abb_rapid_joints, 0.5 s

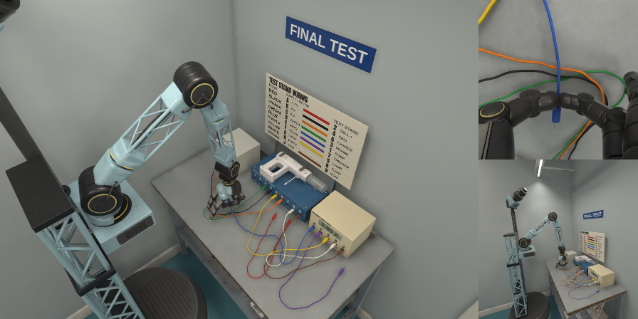R joints 17 47 7 126 -24 8 -145, 545 -89 53, 1 3 -100, -92 40 1, 0, tips 0 -12 158, 30 100 175, 0 9 160, -30 99 175. Torso joints 631. Camera -34 -911 1326, 45 56 -69, 76 -65 -4
MoveAbsJ [17.4,47.0,6.8,126.1,-24.3,7.9,-145.0], vmax, fine, tool0;
g_MoveTo 0.0;
Set_thumb [0.0,-11.6,158.1];
Set_index [30.3,100.1,174.5];
Set_middle [0.0,8.5,160.3];
Set_ring [-30.3,99.1,174.9];
Set_torso [630.7];

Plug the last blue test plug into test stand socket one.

MoveAbsJ [18.4,45.2,8.0,126.5,-24.1,9.5,-144.8], vmax, fine, tool0;
g_MoveTo 0.1;
Set_thumb [0.0,-4.4,153.6];
Set_index [30.3,99.9,174.6];
Set_middle [0.0,-3.2,153.4];
Set_ring [-30.3,98.8,175.1];
